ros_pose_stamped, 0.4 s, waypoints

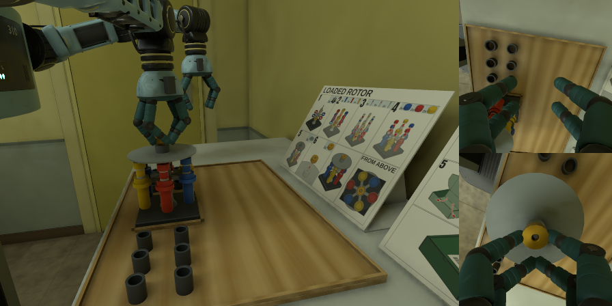R 423 -102 183, 0 0 -100, 90 45 0, 22, tips 18 -19 130, 19 19 131, -19 5 126, -19 -5 126. L 517 127 228, 0 0 -100, 99 14 0, 44, tips 18 30 131, 19 -30 131, -19 -30 131, -19 30 131. Base. Camera 449 -638 301, 19 94 -28, 98 -21 -3
right_pose: {position: {x: 0.4231, y: -0.1016, z: 0.1832}, orientation: {x: -0.527, y: -0.850, z: 0.000, w: 0.000}}
right_gripper: {position: 0.0223}
right_thumb: {thumb_x: 0.0184, thumb_y: -0.0192, thumb_z: 0.1303}
right_index: {index_x: 0.0186, index_y: 0.0193, index_z: 0.1312}
right_middle: {middle_x: -0.0186, middle_y: 0.0051, middle_z: 0.1258}
right_ring: {ring_x: -0.0186, ring_y: -0.0045, ring_z: 0.1259}
left_pose: {position: {x: 0.5172, y: 0.1272, z: 0.2278}, orientation: {x: 0.657, y: 0.754, z: 0.000, w: 0.002}}
left_gripper: {position: 0.0445}
left_thumb: {thumb_x: 0.0184, thumb_y: 0.0303, thumb_z: 0.1308}
left_index: {index_x: 0.0186, index_y: -0.0303, index_z: 0.1310}
left_middle: {middle_x: -0.0186, middle_y: -0.0300, middle_z: 0.1312}
left_ring: {ring_x: -0.0186, ring_y: 0.0299, ring_z: 0.1308}
base: {forward: 0.0000, left: 0.0000, turn_left: 0.000}

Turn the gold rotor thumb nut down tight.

right_pose: {position: {x: 0.4115, y: -0.1037, z: 0.1836}, orientation: {x: -0.760, y: -0.650, z: 0.000, w: 0.000}}
right_gripper: {position: 0.0077}
right_thumb: {thumb_x: 0.0184, thumb_y: 0.0123, thumb_z: 0.1135}
right_index: {index_x: 0.0186, index_y: -0.0247, index_z: 0.1012}
right_middle: {middle_x: -0.0186, middle_y: -0.0217, middle_z: 0.1064}
right_ring: {ring_x: -0.0186, ring_y: 0.0221, ring_z: 0.1055}
left_pose: {position: {x: 0.5171, y: 0.1274, z: 0.2277}, orientation: {x: 0.657, y: 0.754, z: 0.000, w: 0.002}}
left_thumb: {thumb_x: 0.0184, thumb_y: 0.0304, thumb_z: 0.1308}
left_index: {index_x: 0.0186, index_y: -0.0302, index_z: 0.1308}
left_middle: {middle_x: -0.0186, middle_y: -0.0303, middle_z: 0.1306}
left_ring: {ring_x: -0.0186, ring_y: 0.0302, ring_z: 0.1307}
